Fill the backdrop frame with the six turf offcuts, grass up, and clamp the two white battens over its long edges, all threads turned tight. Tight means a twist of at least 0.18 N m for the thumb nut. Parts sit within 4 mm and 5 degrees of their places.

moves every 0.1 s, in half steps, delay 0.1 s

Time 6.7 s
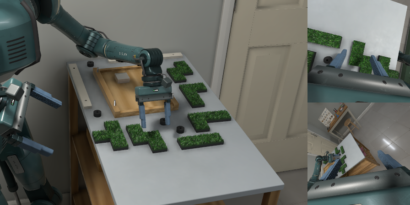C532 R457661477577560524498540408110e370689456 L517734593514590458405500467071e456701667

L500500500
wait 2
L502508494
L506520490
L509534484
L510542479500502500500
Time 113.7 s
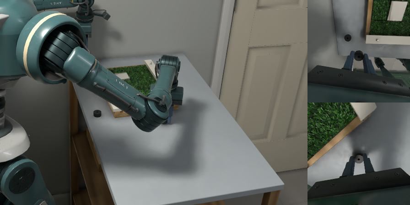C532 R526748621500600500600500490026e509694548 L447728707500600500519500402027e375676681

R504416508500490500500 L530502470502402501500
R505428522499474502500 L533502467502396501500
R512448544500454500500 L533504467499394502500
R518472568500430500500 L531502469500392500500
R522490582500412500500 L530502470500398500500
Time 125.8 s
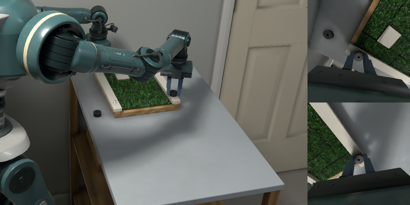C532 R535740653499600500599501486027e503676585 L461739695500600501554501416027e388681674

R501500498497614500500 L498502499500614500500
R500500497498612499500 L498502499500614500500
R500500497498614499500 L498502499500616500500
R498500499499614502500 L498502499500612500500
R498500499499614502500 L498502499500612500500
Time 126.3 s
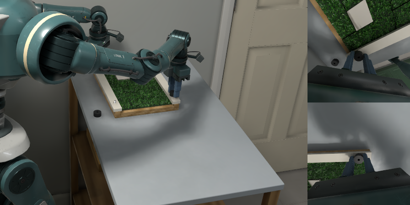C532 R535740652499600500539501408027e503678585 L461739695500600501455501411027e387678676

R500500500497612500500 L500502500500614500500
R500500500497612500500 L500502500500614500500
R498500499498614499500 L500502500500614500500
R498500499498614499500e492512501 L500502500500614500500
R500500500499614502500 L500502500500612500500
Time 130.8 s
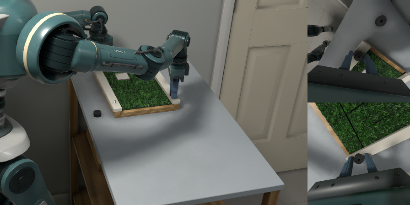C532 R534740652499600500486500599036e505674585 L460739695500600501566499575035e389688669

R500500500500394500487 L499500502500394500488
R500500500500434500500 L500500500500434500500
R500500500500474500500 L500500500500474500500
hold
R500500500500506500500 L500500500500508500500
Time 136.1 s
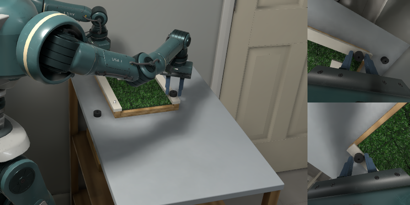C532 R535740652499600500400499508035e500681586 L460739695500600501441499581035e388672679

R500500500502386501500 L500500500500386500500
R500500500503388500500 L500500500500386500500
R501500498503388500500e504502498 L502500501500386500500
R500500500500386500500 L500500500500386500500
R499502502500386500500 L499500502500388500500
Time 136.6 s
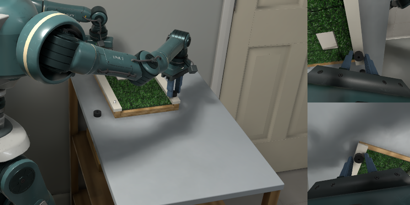C532 R535740652499600500442500419035e502679585 L461739695500600500400500491035e388675678

R502500501501386498500 L499500502500388500500e498516493
R501500498503388500500 L500500500502388501500
R500500500502386501500 L500500497500384500500
R500500500500386500500 L500500500500384500500
R499500502500388500500 L499500502500388500500
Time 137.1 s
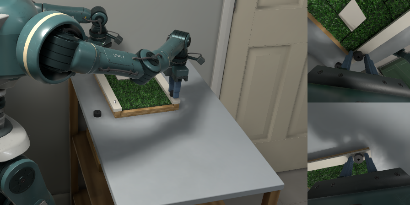C532 R535740652499600500540501408035e503677585 L461739695500600501457501410035e387678676

R500500500502388501500 L500500500500388500500
R500500500502386501500 L500500500500386500500
R500500500503386500500 L500500500500386500500
R500500500503386500500 L500500500500388500500e503518490
R500500500500386500500 L500500500500386500500
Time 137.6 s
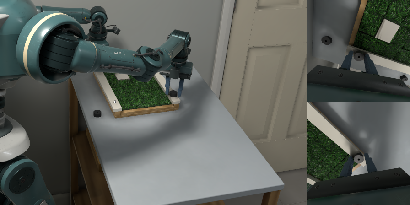C532 R534740652499600500599501486035e504675585 L460739695500600501554500416035e387681675

R499500502500388500500 L501500498500388500500
R499500502502386501500e498502499 L500500500500388500500
R501500498502386501500 L500500500500388500500
R498500499500386500500 L500500500500386500500
R500498500501386498500 L500498500499386502500
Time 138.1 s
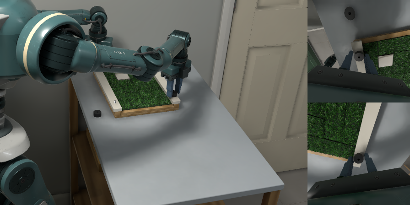C532 R534740652498600500563501578035e504675585 L460740695501600501600499503035e388685672

R498500499503386500500 L500500500499384502500
R501502498502386501500 L500502500500386500500
R500500500500386500500 L500500500500386500500e507520482
R500500500500386500500 L502500501500386500500
R500500500502412501488 L500500500500412500488
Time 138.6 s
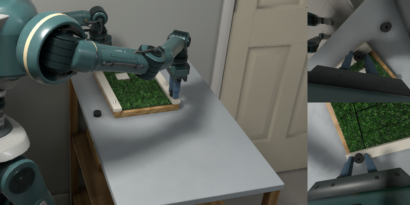C532 R534740652499600500465500594035e505673585 L460739695500600500548499588035e389689669

R501500498500456500500 L500500500502454501500
R500500500500488500500
L502500501500500500500
R500500500500524500500 L502500501500526500500
R500500500500568500500 L502500501500568500500
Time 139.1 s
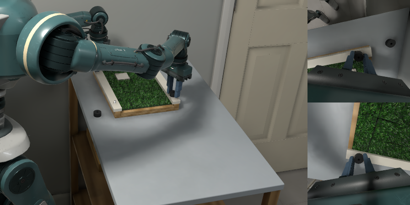C532 R534740652499600500431499573027e506673585 L460739695500600501510499599027e390691667

R500500500500602500500 L500500500500602500500
R500500500497612500500 L500500500500612500500
R500500500497612500500 L500500500500612500500
R500500500498614499500e493510502 L500500500500614500500
R500500500498612499500 L501500498500614500500
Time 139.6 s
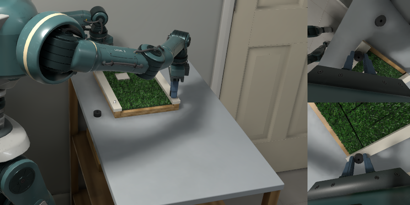C532 R534740652499600500508500600027e505673585 L460739695500600501580500560027e389687670

R500500500500612500500 L498500499500612500500
R500500500500614500500 L498500499500612500500e496492507
R500498500499614502500 L498500499500614500500
R500498500499614502500 L498500499500616500500
R500498500497614500500 L498500499499614502500
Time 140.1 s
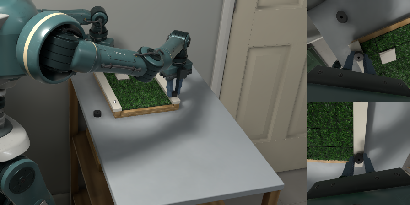C532 R534740652499600500589501546027e504675585 L461739695500600501593500463027e388684673

R500500500497614500500 L498500499499614502500
R500500500498614499500 L498500499500614500500
R500498500500614500500 L497500500500614500500
R500498500500614500500 L497500500500614500500
R500498500500614500500 L497500500500614500500
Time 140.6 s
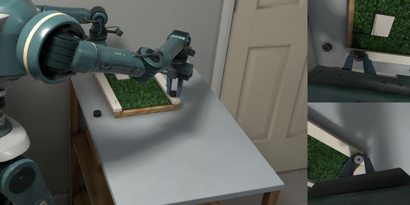C532 R535740652499600500585501447027e503676585 L461739695500600501515501401027e387679676

R500498500499614502500e492510504 L497500500500614500500
R500498500499614502500 L497500500500614500500
R500498500497614500500 L497500500500612500500
R500498500498612499500 L499500502502612501500
R500498500498614499500 L499500502502614501500e502496501
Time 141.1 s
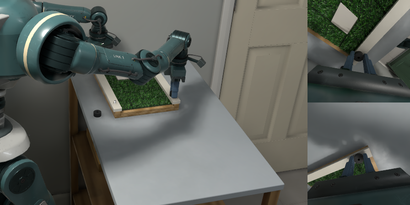C532 R535740652498600500498500400027e502678586 L461739695501600500423501436027e387676677

R500498500499614502500 L499500502500614500500
R500498500499612502500 L499500502500612500500
R500498500497612500500 L499500502500612500500
R498498499497614500500 L499502502500614500500
R498498499497612500500 L500502500500612500500
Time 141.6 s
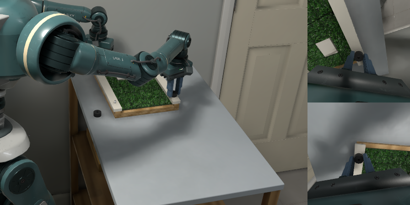C532 R535740652499600500413499450027e501680586 L460739695500600500406500533027e387674678

R499498502500614500500 L500502500501614498500
R499498502500590500500 L500500500501590498500
R499498502500546500500 L500500500500546500500
hold
R500498500
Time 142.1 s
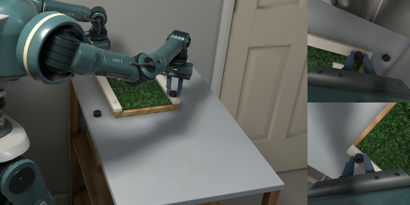C532 R535740652499600500404499528027e500681586 L460739695500600501459499591027e388672679

hold
R500498500500500500510 L501500498500500500510
R500498500500500500508 L501500498500500500508
hold
hold
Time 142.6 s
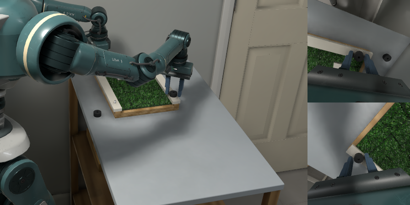C532 R534740652499600500404499529035e500681586 L460739695500600501459499591035e388672679

R500502500500474500500e495502503 L499500502500476500500
R500502500500432500500 L499500502500432500500
R498502499500400500500 L499500502500398500500
R501500498500390500500 L500502500500388500500
R502500501500386500500 L501500498500388500500
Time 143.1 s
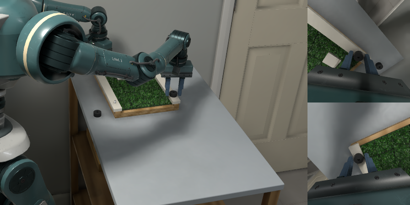C532 R534740652499600500403499478035e500681586 L460739695500600501419500559035e388672679

R502500501503386500500 L500500500500386500500e500516494
R500500500503386500500 L502500501500386500500
R501500498500388500500 L500500500500388500500
R500500500500386500500 L500500500500388500500
R500500500502386501500 L499500502500386500500
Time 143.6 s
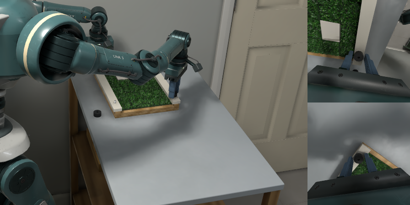C532 R535740652499600500469499405035e502679586 L460740695500600501408500461035e387676677

R500500500502388501500 L500500500500386500500
R500500500501386498500 L500500500500386500500
R500500500501386498500 L500500500500386500500
R500500500502386501500e500500500 L500500500500386500500
R502498501502388501500 L500500500500388500500
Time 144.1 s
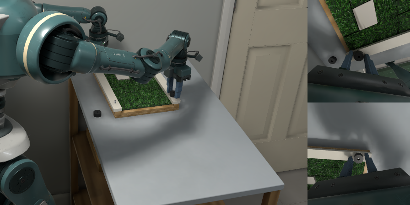C532 R535740652499600500566500425035e503677585 L460740695500600501486501401035e387678676

R499500502500386500500 L500500500500386500500e501518490
R500500500501388498500 L500500500500388500500
R500502500502388501500 L500500500500388500500
R500500500502388501500 L500500500500388500500
R499498502502384501500 L501500498500386500500
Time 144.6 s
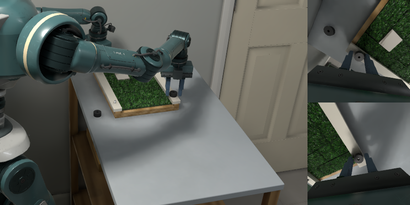C532 R535740652499600500599501517035e504676585 L460739695500600501577500436035e387682674

R498500499501386498500 L500500500500386500500
R500500500501386498500 L500498500500386500500
R500500500502388501500 L500500500499388502500e507518485
R500500500502388501500 L500500500499388502500
R498502499500386500500 L500500500500386500500
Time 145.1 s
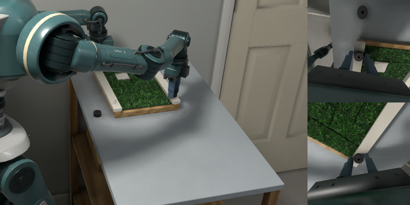C532 R534740653499600500536500593035e505674585 L460740695500600500594500534035e388686672

R501500498500386500500 L500500500502386501500
R500498500500386500500 L500500500500386500500
R500500500502386501500 L500500500500386500500
R500500500502412501485e498504496 L500500500500412500485
R501500498500454500500 L500500500500454500500
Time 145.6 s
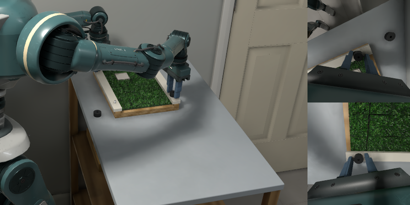C532 R534740652498600500440499580035e506672585 L460739695500600501522499598035e389690668

hold
hold
hold
hold
R500500500500524500500 L502502501500524500500
R500500500500566500500 L500502500500566500500
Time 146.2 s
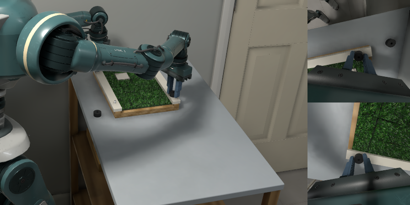C532 R534740652499600500431499573025e505673585 L460739695500600501510499599027e390690667

R500500500500596500500 L500502500500596500500
R500500500498606499500 L500502500500606500500
R500500500498608499500 L500502500500608500500e497488510
R500500500497608500500 L500502500500608500500
R500500500497608500500 L500502500500608500500
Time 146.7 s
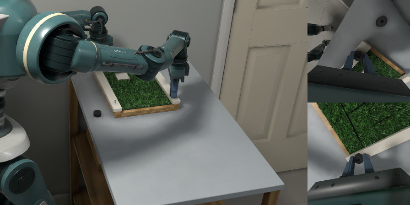C532 R534740652499600500504500600025e505674585 L460739695500600501578500562027e389687670

R500500500497610500500 L500502500500608500500
R501500498497608500500 L498502499500608500500
R501500498497608500500 L498502499500608500500
R501500498497610500500 L498502499500610500500
R501500498497608500500 L498502499500608500500
